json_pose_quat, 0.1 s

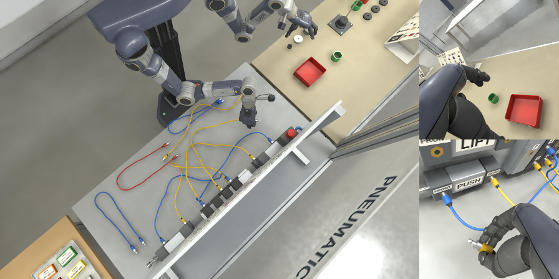R 538 59 972, 9 33 -94, 57 -79 -22, 9, tips 14 35 124, 23 58 125, 6 59 125, -10 43 56, -22 42 51. L 410 452 1153, 16 13 -98, -77 -60 -21, 96, tips 15 12 123, 24 -106 124, 6 -106 125, -10 -40 66, -21 -39 60. Base. Camera 678 -373 2173, -17 16 -97, 68 74 0
{"right": {"position": [0.538, 0.059, 0.972], "rotation": [0.145, -0.942, -0.289, -0.091], "gripper": 0.009, "thumb": [0.014, 0.035, 0.124], "index": [0.023, 0.058, 0.125], "middle": [0.006, 0.059, 0.125], "ring": [-0.010, 0.043, 0.056], "little": [-0.022, 0.042, 0.051]}, "left": {"position": [0.410, 0.452, 1.153], "rotation": [0.095, -0.893, 0.438, -0.045], "gripper": 0.096, "thumb": [0.015, 0.012, 0.123], "index": [0.024, -0.106, 0.124], "middle": [0.006, -0.106, 0.125], "ring": [-0.010, -0.040, 0.066], "little": [-0.021, -0.039, 0.060]}, "base": [0.000, 0.000, 0.000]}

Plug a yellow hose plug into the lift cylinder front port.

{"right": {"position": [0.549, 0.062, 0.991], "rotation": [0.171, -0.955, -0.218, -0.106], "gripper": 0.000, "thumb": [0.017, 0.058, 0.115], "index": [0.021, 0.046, 0.120], "middle": [0.006, 0.048, 0.120], "ring": [-0.011, 0.043, 0.055], "little": [-0.021, 0.042, 0.051]}}
